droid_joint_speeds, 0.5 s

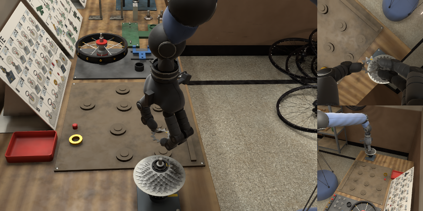R joints -32 129 27 109 -68 27 49, 682 -499 151, 0 -1 -100, 9 100 -1, 38, tips 0 -30 159, 15 30 160, -15 30 160. Torso joints 587. Base. Camera 1137 -88 728, -58 -53 -62, -70 71 4

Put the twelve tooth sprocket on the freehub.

[-0.26, 0.12, 0.25, -0.14, 0.00, 0.00, 1.21, 0.85, 0.000, 0.000, 0.000, 0.000, 0.000, 0.000, 0.000, 0.000, 0.000, 0.001, 0.000, 0.000, 0.000]
